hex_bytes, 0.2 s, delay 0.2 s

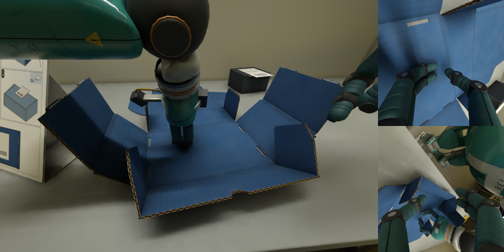R 175 66 130, -49 81 -30, -40 -52 -76, 57, tips 0 -37 145, 12 37 147, -12 37 147. L -7 199 276, 5 88 47, 9 -47 88, 13, tips 0 16 145, 12 -15 146, -12 -15 146. Base. Head -7 35. Camera 1043, 0 57 82, 100 0 0

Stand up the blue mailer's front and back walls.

75D82690293694A5F5880800800800800800800800800800800800800800800800C1F800800800800800800800800800800800800800800
